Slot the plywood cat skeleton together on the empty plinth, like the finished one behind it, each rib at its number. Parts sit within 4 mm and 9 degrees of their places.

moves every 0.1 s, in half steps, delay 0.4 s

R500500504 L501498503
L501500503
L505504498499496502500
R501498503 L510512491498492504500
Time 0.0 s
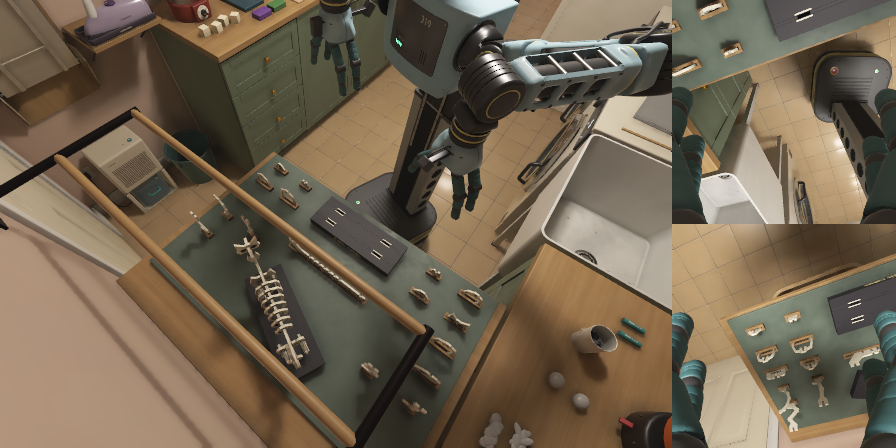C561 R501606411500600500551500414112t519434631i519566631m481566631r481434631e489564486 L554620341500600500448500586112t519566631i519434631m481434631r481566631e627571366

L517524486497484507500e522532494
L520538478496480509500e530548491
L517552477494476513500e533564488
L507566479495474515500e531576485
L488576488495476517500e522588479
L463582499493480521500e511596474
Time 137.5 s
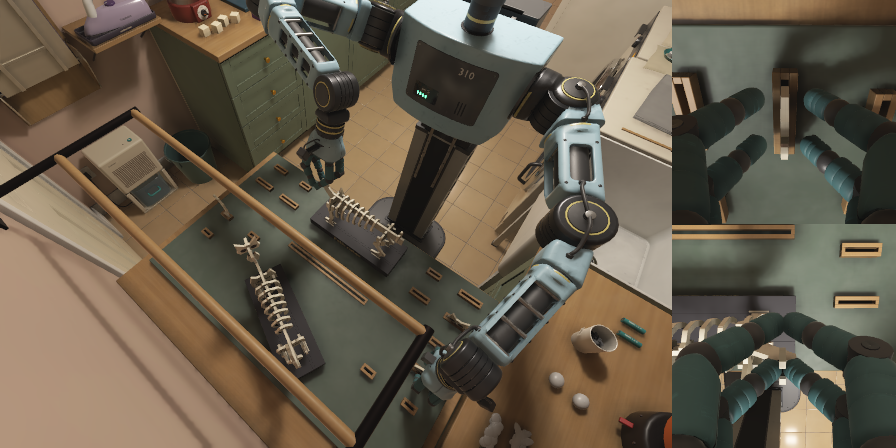C561 R492646364483597480422500562000t519493630i519507630m481507631r481490631e466579441 L554683258500600500437500422024t519520631i519480631m481480631r481520631e606613313

Lt500496500i500505500m500505500r500496500
Rt500497501i500503500m500500499r500500499 L501500503
Rt500488501i500512501m500510500r500491500 Li500505500m500505500r500496500
Rt500483501i500518501m500517500r500485500 Lt500496500i500505500m500505500r500496500
Rt500485500m500516500r500486500 Li500505500m500505500r500496500
R501498503t500492500 Lt500496500i500505500m500505500r500496500
R501492503 Lt500496500i500505500m500505500r500496500
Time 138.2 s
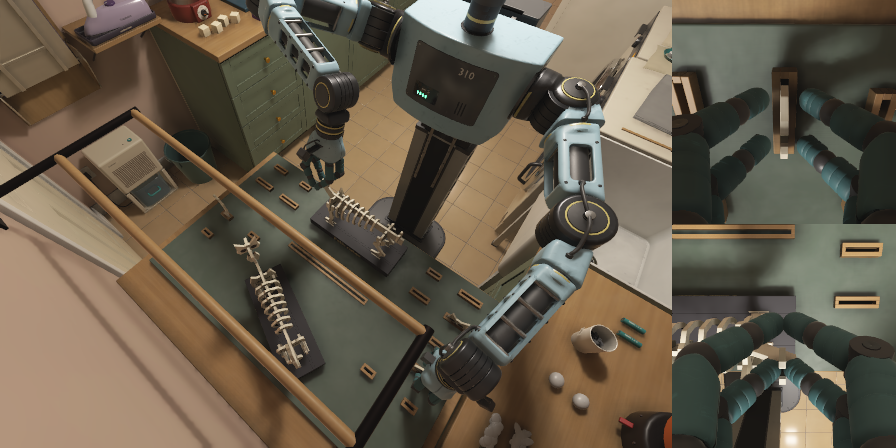C561 R492646364483596480422500562005t519489631i519510631m481509631r481488631e466579441 L554683258501600500437500422016t519517631i519484631m481484631r481516631e606613313

R501478503 Lt500496500i500505500m500505500r500496500
R497464501500502500500i500501500e506484502 Lt500496500i500505500m500505500r500496500
R484474491501514498500e505490493 Lt500498500i500501500m500501500r500498500
R466494479500528496500e505496483 Lt500498499i500506497m500506497r500494498
R451518468501542492500 L500484504t500494497i500512494m500512494r500488495
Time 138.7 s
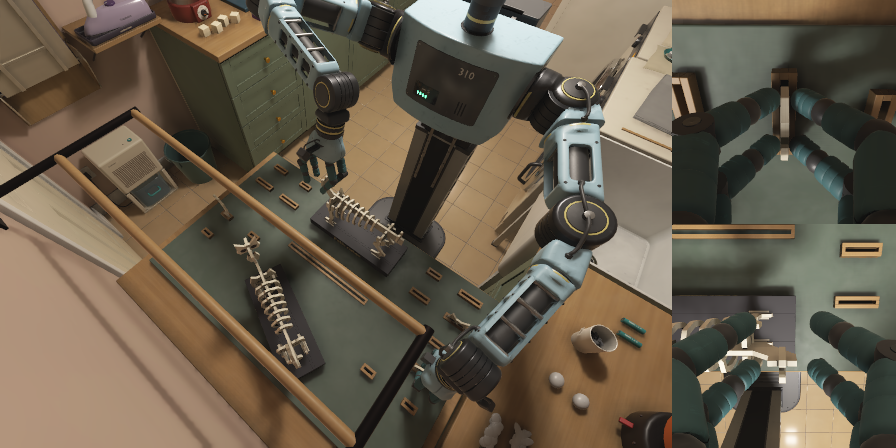C561 R492646364483597480422500562034t519475631i519525631m481525631r481475631e466579441 L554683258500600500437500422005t519511631i519490631m481491631r481511631e606613313

R441534461500548491500 L499466506t500491495i500516491m500516491r500484492
R437540459500552489500 L493450525i500515492m500515492
R435542459500554491500 L488444552i500514493
R434542460500554491500 L478442586
R435544463500554491500 L469444615
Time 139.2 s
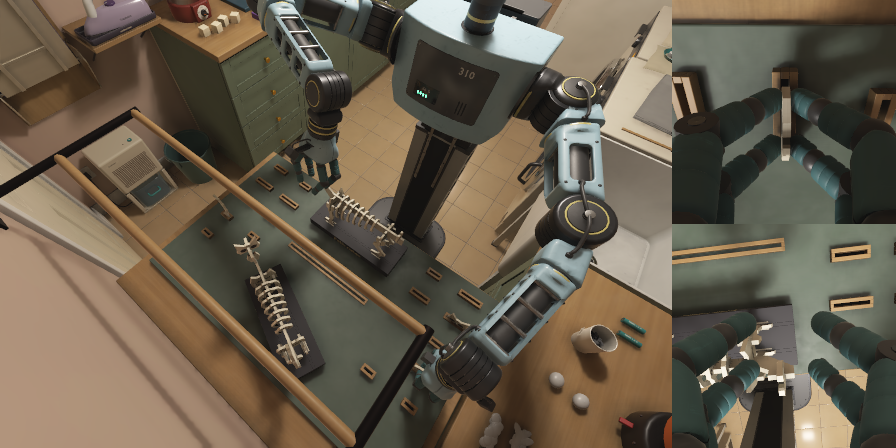C561 R487644360483597483431501573034t519475631i519525631m481525631r481474631e467578440 L554683258500600500437500422000t519509630i519493631m481493631r481509631e605613313

R434544467500554491500 L461444634
R434544471500554491500 L457446643
R433544478500554491500 L456446647e513470501
R434544482500554491500 L456446647
R435544489500554491500 L454446646
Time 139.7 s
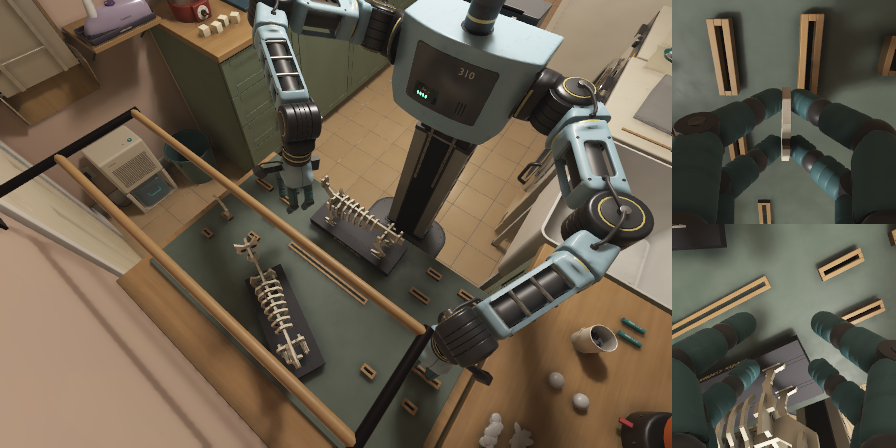C561 R475652352485598489461504592034t519475631i519525631m481525631r481474631e467582433 L550673270500600499437500422000t519509630i519493630m481493630r481509631e614607311

R434544495500554491500 L450446644
R434544502500554491500 L445446642
R436544507500554491500 L438446641
R436544511500554491500 L434446637
R436544516501554492500 L428446635
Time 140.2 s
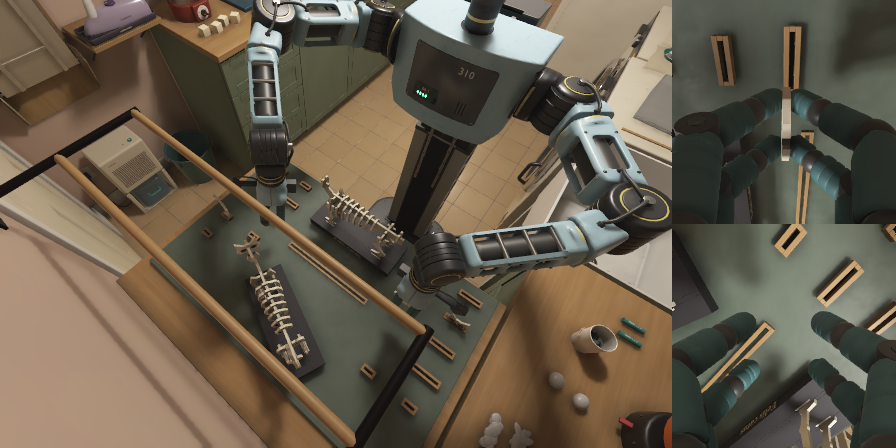C561 R461662348490599495500505600034t519475631i519525631m481525631r481474631e468590426 L540661300500600499437499422000t519509630i519493630m481493630r481509631e616601311

R436544518501554492500 L424446630e406472526
R437544519501554492500 L419446626e397468536
R437542519500552491500 L413446624
R438540521499550493500 L411446620
R437530529500538496500 L409446618
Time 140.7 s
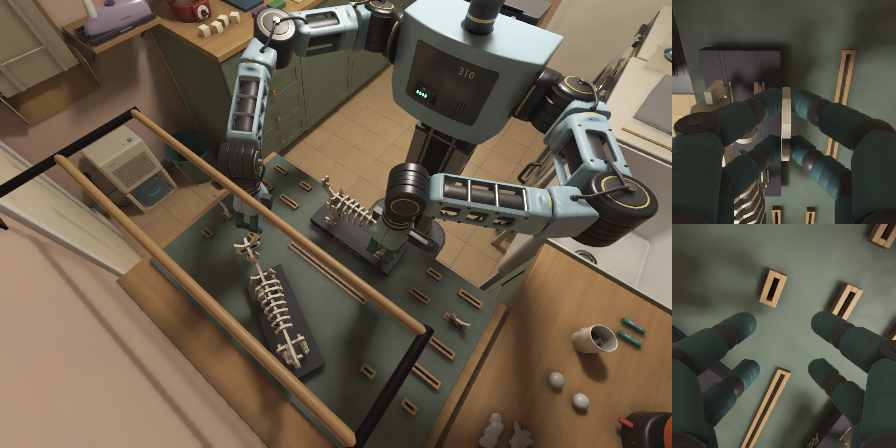C561 R450670349495600499532503595034t519475631i519525631m481525631r481474631e468595424 L529652323501600499437500422000t519509630i519493630m481493630r481509631e607597313

R438518538 L411448614502500501500
R439506545 L416450607
R442502547500504500500 L422456599
R447498547 L435466585
R450498546 L445478570
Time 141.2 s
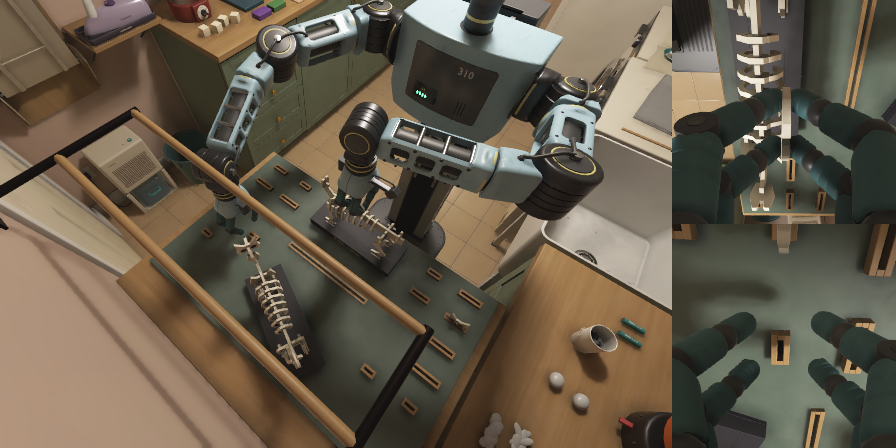C561 R437677353500600500561500580034t519475631i519525631m481525631r481474631e468602421 L512642346501600500437500422000t519509630i519493630m481493630r481509631e586591321

R454498541 L460492552
R461498535 L470502539
R474498526 L483512525
L494518515
L499516506
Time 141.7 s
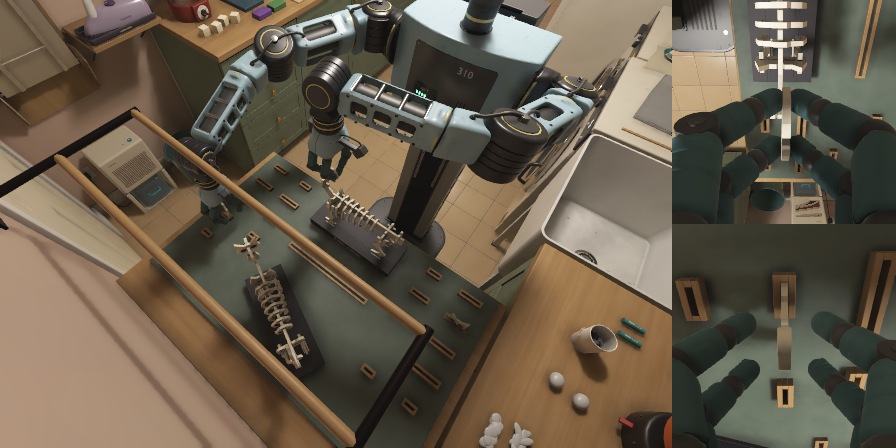C561 R425678363500600500563500578034t519475631i519525631m481525631r481474631e466605425 L497635364501600500437501422000t519509630i519493630m481493630r481509631e568587338

L504510502
hold
hold
hold
hold
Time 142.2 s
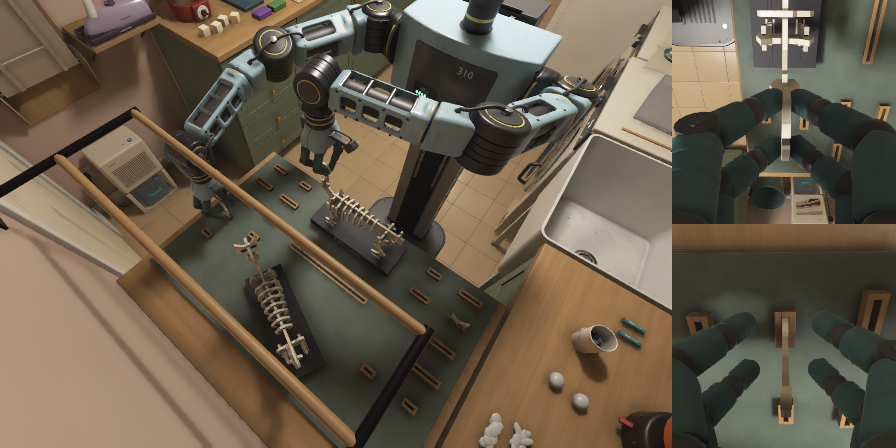C561 R421678366500600500563500578034t519475631i519525631m481525631r481474631e466605426 L494637368501600500437501422000t519509630i519493630m481493630r481509631e566588341

hold
R506496501 L504500500
R508496501 L505500498
hold
Lt500492497i500513494r500484492
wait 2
R504504502t500505500i500495500m500495500r500505500 L506502501499498502500t500494498i500511495m500512494r500487493
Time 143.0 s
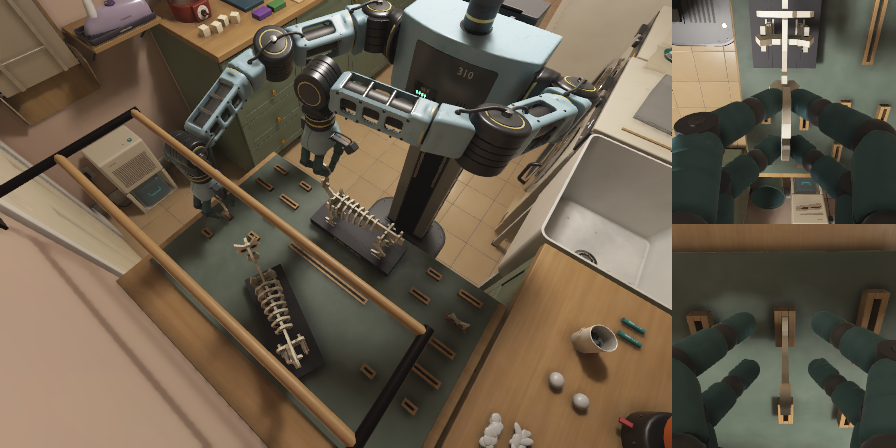C561 R421678366500600500563500578034t519475631i519525631m481525631r481474631e466605426 L494638367501600500437501422000t519509630i519493630m481493630r481509631e566589341

R503510503 L508506501498498504500t500495498i500509496m500511495r500488494
R503516503r500505500 L508508501i500508497m500510496r500489495
R503514503t500503499i500494499m500495499r500505499 L506510502t500496499i500507497m500509496r500490495
R504510502t500501500i500499500m500499500r500501500 L504510502499498502500
L502514501i500507497m500508496r500491496
L504514502
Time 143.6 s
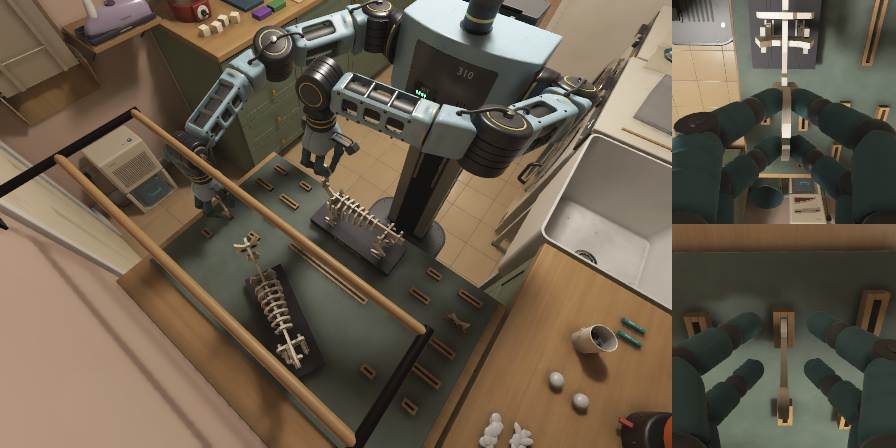C561 R421679366500600500563500578026t519479631i519521631m481521631r481479631e466606426 L495639367500600500438500422000t519510630i519493631m481493631r481509630e566589340

Ri500501500 L504516500i500506497r500492496
L504516500t500497498
L504516500m500508497
Lm500507497
Li500506498
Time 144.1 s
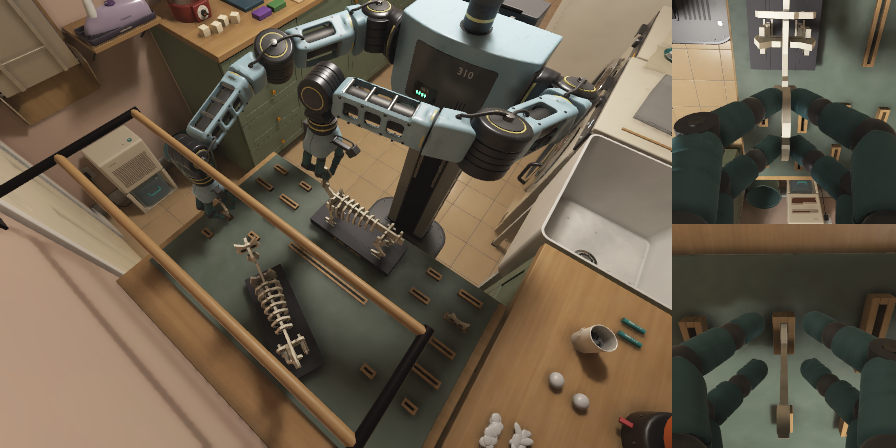C561 R421681366500600500563500578023t519480631i519520631m481520631r481480631e466607426 L494641367499600499438499421001t519510631i519493631m481492631r481509630e566590339

hold
hold
R504500502t500505500i500495500m500495500r500504500 Lt500497500i500504499m500505498r500494498
Lt500499500i500501499m500502499r500498499
Rt500505500i500495500m500495500r500504500 Lt500501500i500499500m500499500r500501500
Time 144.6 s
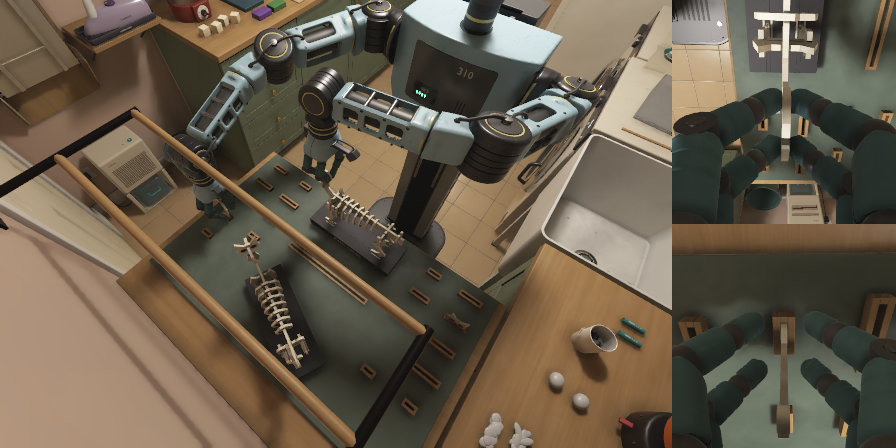C561 R421681366500600500563500578024t519480631i519520631m481520631r481480631e466607426 L495643367499600499438499421001t519510630i519493631m481492631r481509630e567591339

Rt500505500i500494500m500495500r500504500 Lt500503500i500497500m500497500r500503500
Rt500505500i500495500m500495500r500504500 Lt500505500i500495500m500495500r500505500
Rt500505500i500494500m500495500r500504500 L504494502t500517500i500481500m500481500r500517500
Rt500505500i500494500m500495500r500504500 L504478502t500523500i500475500m500475500r500523500
Rt500505500i500494500m500495500r500504500 L504462500t500518500i500479500r500519500
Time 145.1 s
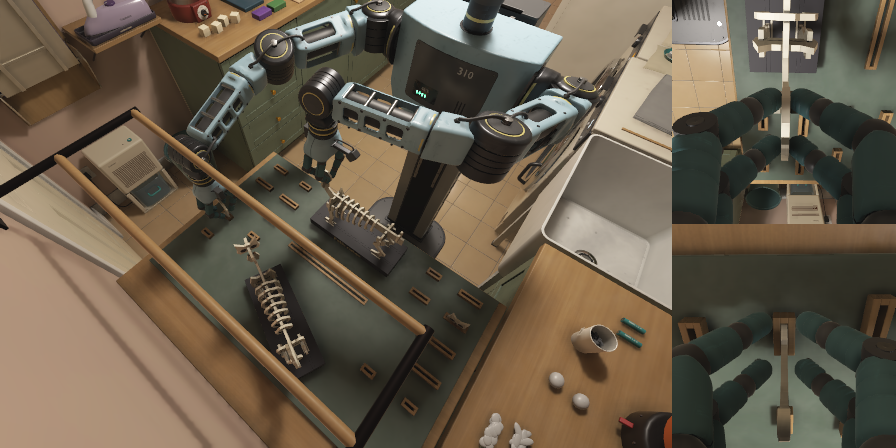C561 R421681366500600500563500578012t519486631i519514631m481514631r481484631e466607425 L495643367499600499438499421005t519512630i519491631m481491631r481511631e567591339

Rt500505500i500495500m500495500r500504500 L510450491498504499500t500509500
Rm500499500r500502500 L521450481496510500500m500495500r500505500
Rt500503498i500494497m500495497r500504498 L544468458492524499500
R504496502r500505498 L566490439487534499500
R504482502 L583508420484544497500
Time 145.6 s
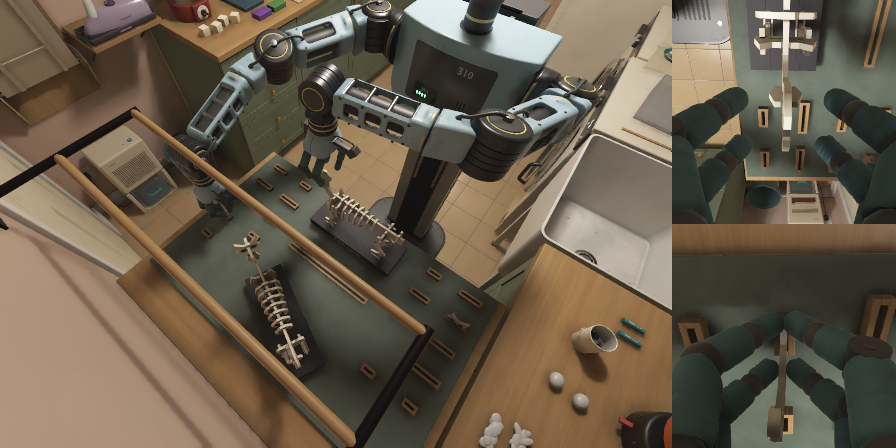C561 R421681366500600500563500578000t519493631i519507632m481508631r481489631e466607425 L495640367499600499438499421051t519534631i519467631m481467631r481532631e567590339

R508466501 L590516415482546496500
R522450499r500504498 L593520412482548496500
R543442497e491452525 L593520412480550496500
R578450490i500496498e488452532 L593522412480550496500
R614462484e490452533 L596524411480550496500
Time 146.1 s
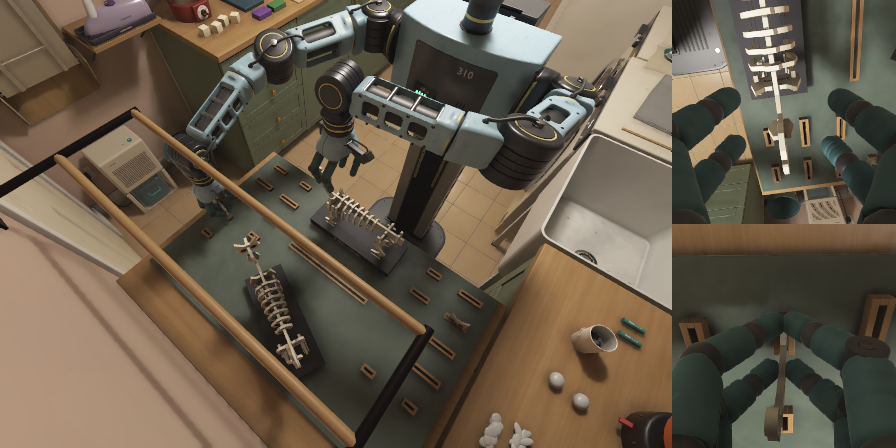C561 R421680366500600500563500578000t519494631i519506631m481508631r481490631e466606426 L506637356498600492423493437055t519536631i519464631m481464631r481535631e577587329

R640474480t500502499e493460525 L596526411482550496500
R651476474e500464511 L596530411482548496500
R652474470e505466498 L593532412482548496500
R651468468 L593534412480548496500
R650462465 L593538412480550496500
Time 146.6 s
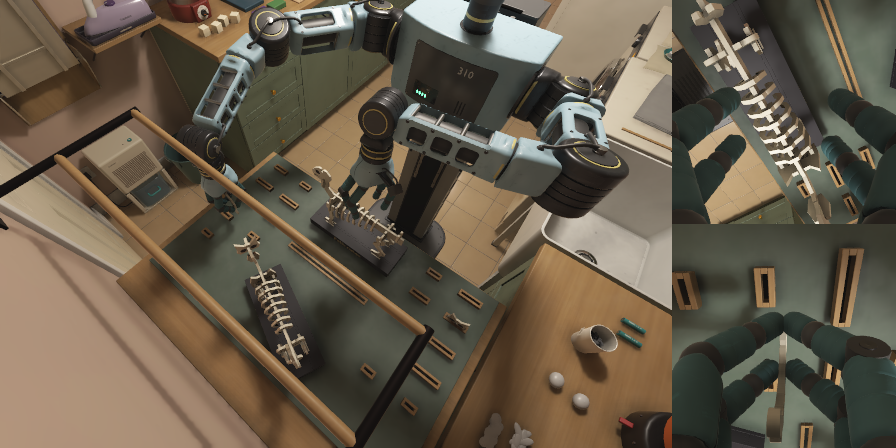C561 R435671364499600500563501578000t519494631i519506631m481507631r481490631e464597433 L523641338495598480407488466055t519536631i519464631m481464631r481535631e595587318

R648456462 L593542412480550496500
R647452459 L593544412480550496500
R645450456 L593546412480548496500
R644448456 L593550412480548496500
R642446455 L592552414482548496500
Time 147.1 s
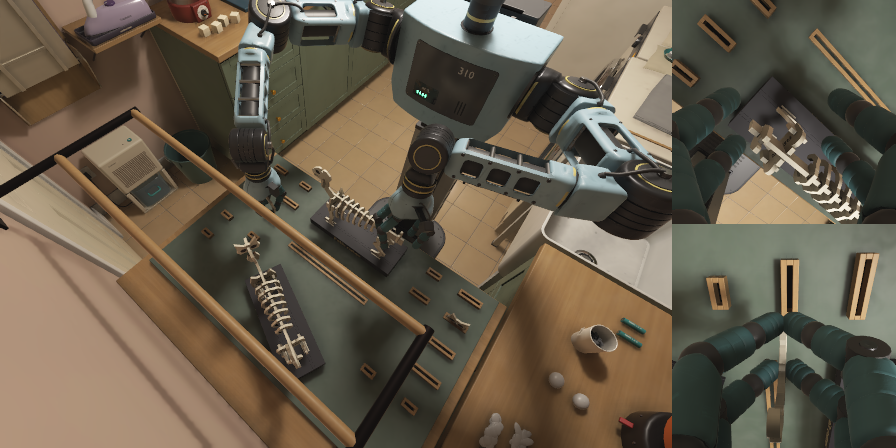C561 R463665357499600500563501578000t519493631i519506631m481507631r481490631e465590431 L540648321489595471401488500055t519536631i519464631m481464631r481535631e619592312

R641444457e550466435 L592554414482550496500
R638444458 L592554414481550498500
R638444458i500497498 L593554412479550498500
R638446458t500502499 L590552415479548498500
R636446459 L577554429482540496500
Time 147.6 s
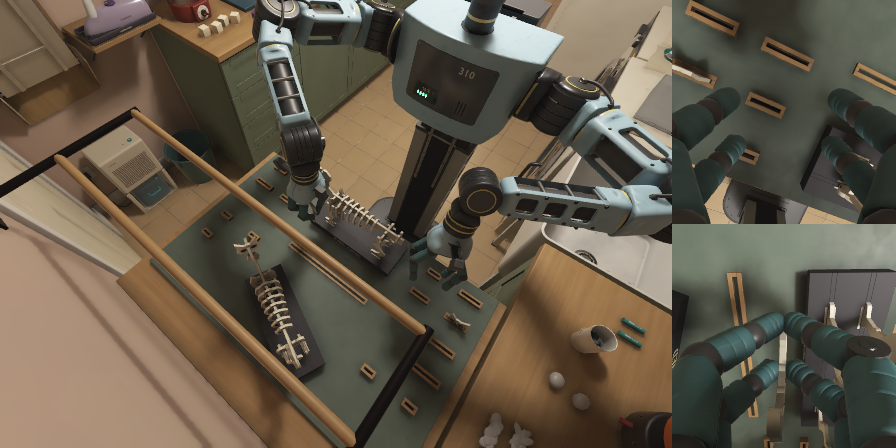C561 R490655348499600500563500578000t519493631i519506631m481507631r481490631e472584421 L557658303480591465406492533055t519536631i519464631m481464631r481535631e644599316

R633448460 L559554445486530498500
R623450462 L536550468492520499500
R615456465 L517542486
R598466471 L506526496
R582478477 L501514503498500499500
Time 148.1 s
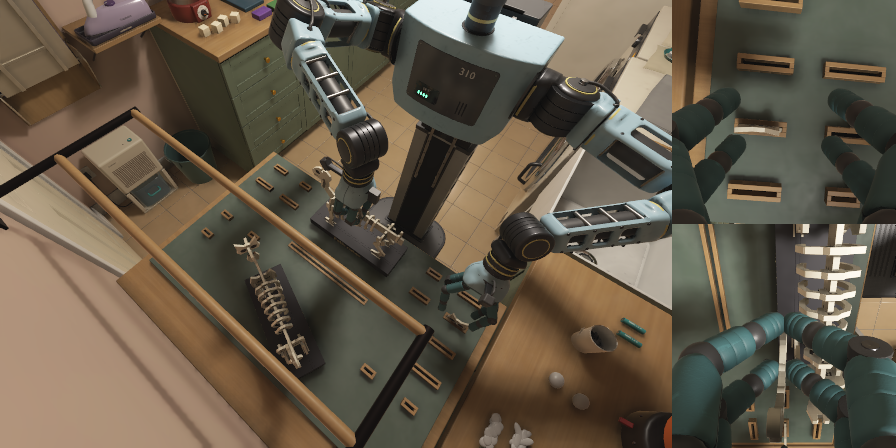C561 R514646340499600500563500578000t519494631i519507631m481507631r481490631e482580410 L572667288471588462419498558055t519536631i519464631m481464631r481535631e660604324

R562490483
R547502488
R529512493
R516518498
R506516502
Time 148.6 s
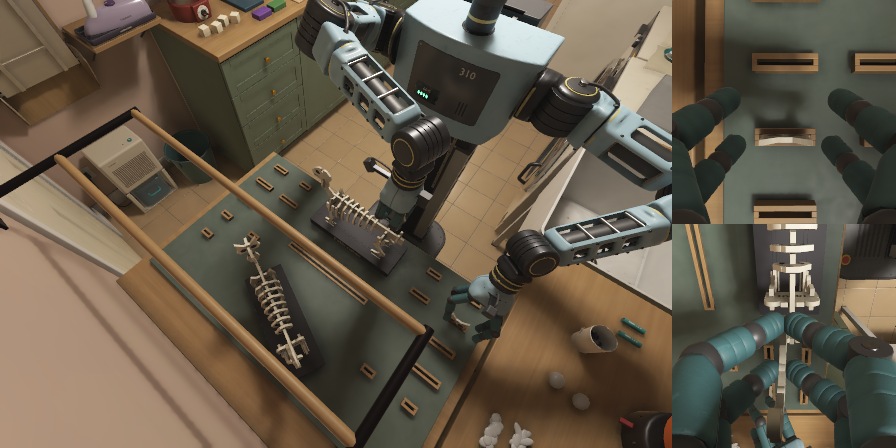C561 R536639333499600500563500578000t519494631i519507631m481507631r481490631e498577399 L575674285469587462422500563055t519536631i519464631m481464631r481535631e663606326

hold
hold
L501498503
hold
hold
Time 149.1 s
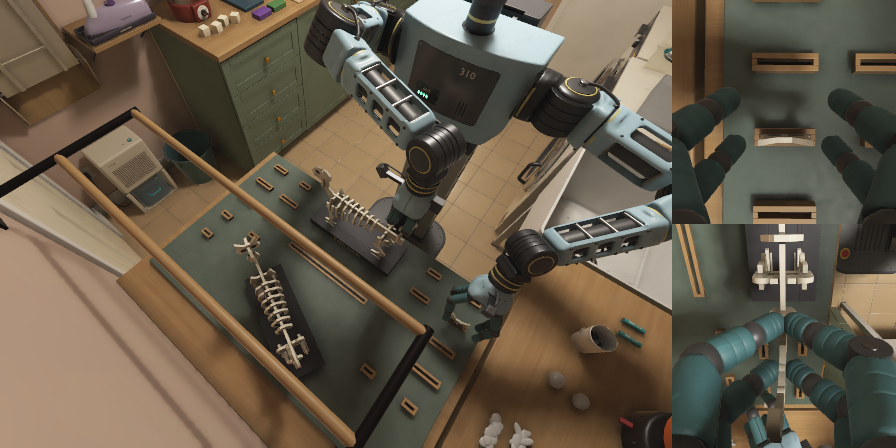C561 R539641331500600500563500578000t519494631i519507631m481507631r481490631e500579397 L575674285469587461422500563055t519536631i519464631m481464631r481535631e663606326

hold
R498500504
R496500505 L496498505
hold
R496500505
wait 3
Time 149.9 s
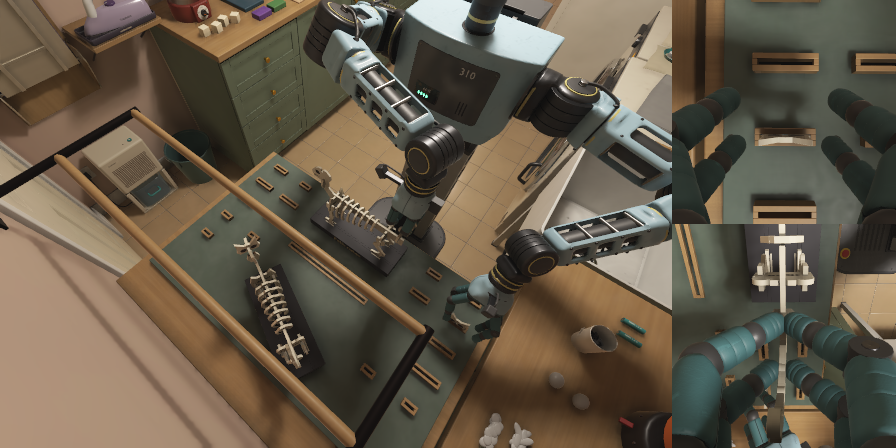C561 R539642332500600500563500578000t519494631i519507631m481507631r481490631e500579397 L575674285469587461422500563055t519536631i519464631m481464631r481535631e663606326

R499502506498500504500 L499514502
R499506506495500507500 L501530503
R499510506 L501540503
R500510504 L501536503
R500512504 L499524502
R500514504
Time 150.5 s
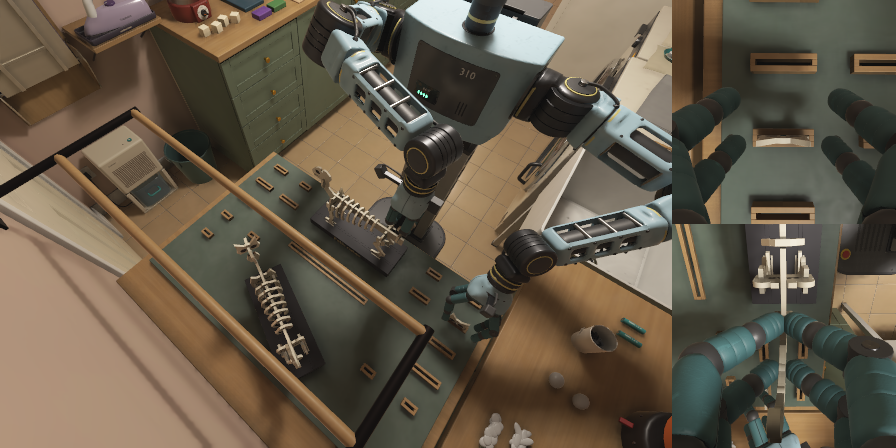C561 R539642332499600499563501578000t519494631i519507631m481507631r481490631e499579397 L574676285469587461422500563055t519536631i519464631m481464631r481535631e663606326

R500516504
R500516504 L500500504
R498516504
R498516504
R498512504
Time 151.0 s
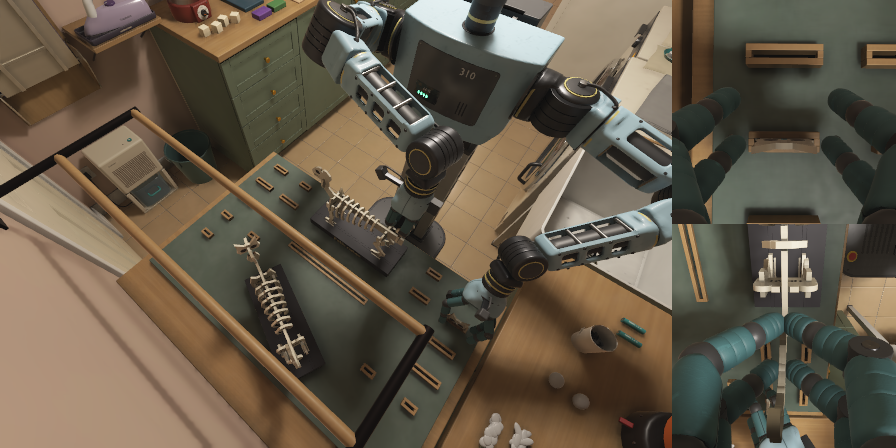C561 R539645332497600498563503578000t519494631i519507631m481507631r481490631e499579397 L575681285469587461422500563055t519536631i519464631m481464631r481535631e661607325

hold
hold
hold
hold
Rt500498500i500500499m500499499r500501499 Lt500495500i500505500m500505500r500495500
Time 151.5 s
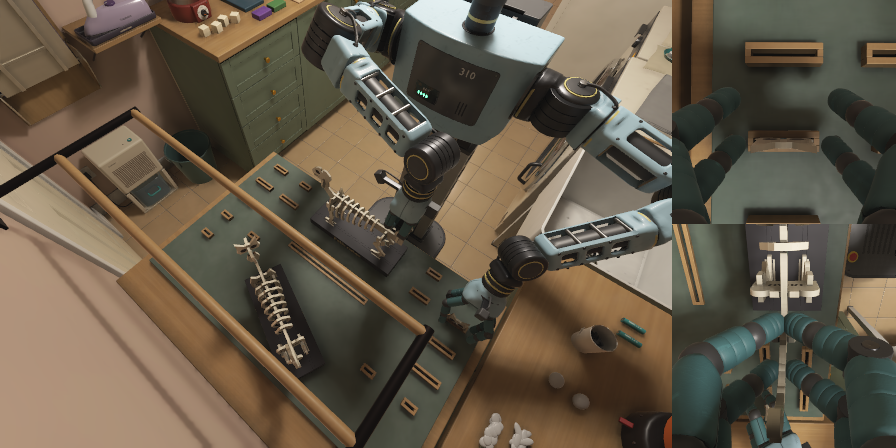C561 R538648332497600498563503578000t519494631i519507631m481507631r481490631e499580397 L575681285469587461422500563055t519536631i519464631m481464631r481535631e661607325

Rt500483502i500515502m500514502r500487502 L499500502
Rt500471502i500532502m500530502r500473502 Lt500495500i500505500m500505500r500495500
Rt500468500i500535500m500533500r500470500 Lt500495500i500505500m500505500r500495500
R501498503i500524499r500478499 Lt500495500i500505500m500505500r500495500
R501492503 Lt500499500m500503500r500497500
R501478503 Lt500496499i500508498m500508498r500492498
R498462504 L501496503t500493498i500513496m500514496r500486497
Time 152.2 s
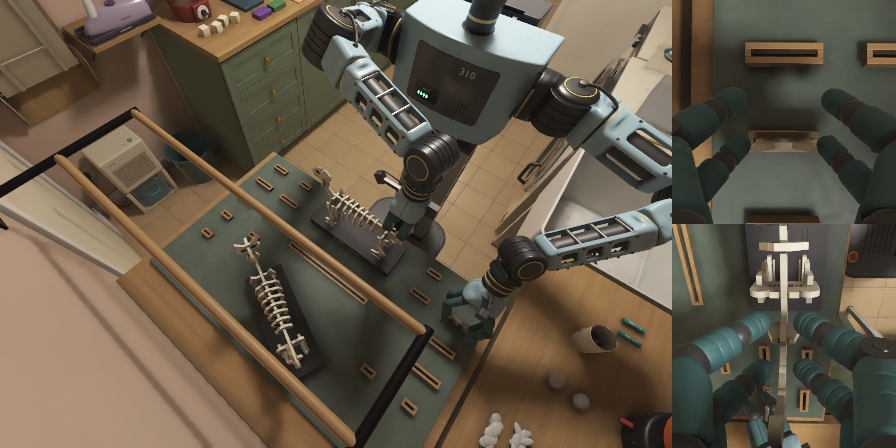C561 R538648332497600498563503578038t519472633i519526633m481526633r481473633e499580397 L575681285469587461422500563045t519530631i519469631m481469631r481531631e661607325

R492446509499496502500 L501482503t500491498i500514496m500517496r500483496
R478438515500492504500 L496464505500502500500t500502501i500496501m500502500r500498500
R455444528499478506500 L479448513500508500500
R430456541500466511500e454470545 L455436524500518500500m500503500r500497500e485482489
R407466553501456513500e440472557 L424432539500530500500
